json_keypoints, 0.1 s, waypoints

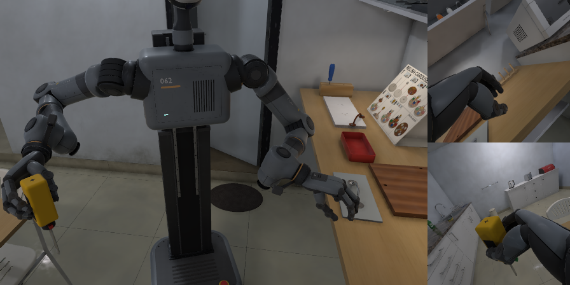R 470 -379 265, 71 51 -49, 62 -79 7, 36, tips 23 19 124, 26 71 125, 6 70 124, -14 68 120. L 509 348 123, 33 41 -85, -52 -67 -53, 26, tips 17 -26 123, 25 -68 125, 6 -68 124, -13 -40 66. Base. Camera 1068 -121 702, -86 18 -48, 21 98 -1
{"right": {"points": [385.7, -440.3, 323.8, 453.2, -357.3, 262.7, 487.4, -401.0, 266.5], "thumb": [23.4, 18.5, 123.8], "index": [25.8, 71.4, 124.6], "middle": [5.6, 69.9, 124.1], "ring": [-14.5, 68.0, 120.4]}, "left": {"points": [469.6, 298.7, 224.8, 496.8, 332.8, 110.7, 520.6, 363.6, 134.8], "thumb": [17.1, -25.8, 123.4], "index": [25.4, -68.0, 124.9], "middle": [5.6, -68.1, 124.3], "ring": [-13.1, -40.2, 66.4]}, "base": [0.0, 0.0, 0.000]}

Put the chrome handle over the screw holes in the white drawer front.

{"right": {"points": [384.9, -439.6, 324.3, 457.5, -362.8, 263.9, 482.6, -395.3, 266.6], "thumb": [24.9, 48.7, 114.7], "index": [24.7, 53.9, 120.3], "middle": [5.6, 62.2, 120.9], "ring": [-14.4, 64.6, 119.4]}, "left": {"points": [424.2, 345.9, 220.4, 446.5, 383.1, 106.2, 466.9, 416.5, 130.3], "thumb": [17.0, -25.9, 123.4], "index": [25.5, -67.9, 124.9], "ring": [-13.3, -40.0, 65.9]}, "base": [0.1, 0.0, 0.000]}
